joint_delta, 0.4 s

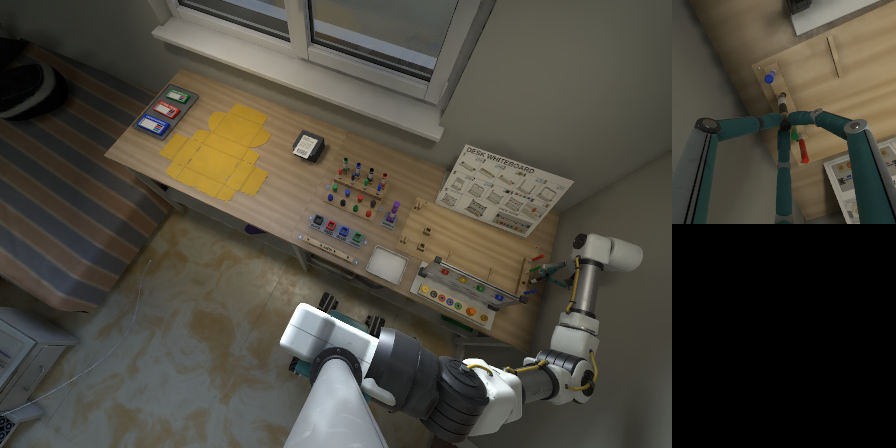R joints 35 54 -26 75 58 -94 -34, 543 -588 178, 0 0 -100, 80 60 0, 8, tips 0 -9 200, 9 6 200, -10 6 201. Torso joints 501. Base. Camera 27 11 1254, 33 16 -93, 42 -91 -1

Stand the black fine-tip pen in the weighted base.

R475595536718607405490492t500507498i492494497m508495497 B500500500
